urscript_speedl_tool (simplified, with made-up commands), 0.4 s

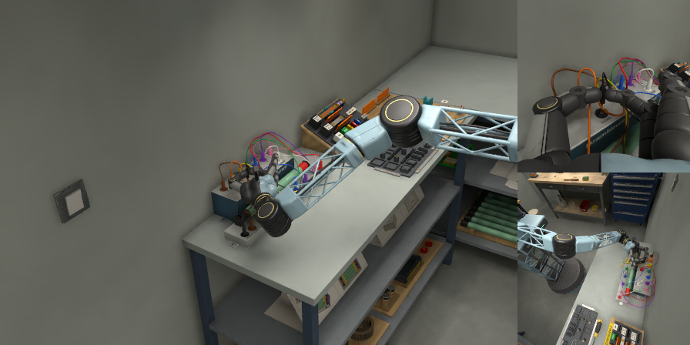R -102 958 1561, -28 0 96, 96 -1 28, 3, tips 0 -15 159, 30 99 175, 0 11 160, -30 94 176. Base. Camera 1099, -4 52 85, 100 7 0

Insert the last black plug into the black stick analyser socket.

speedl(in_tool([-0.020, 0.007, 0.007, 0.00, 0.00, 0.00]), a=5)
rq_move(255)
set_thumb([0.000, 0.000, 0.000])
set_index([0.000, 0.000, 0.000])
set_middle([0.000, 0.000, 0.000])
set_ring([0.000, 0.000, 0.000])
set_base([0.000, 0.000, 0.000])
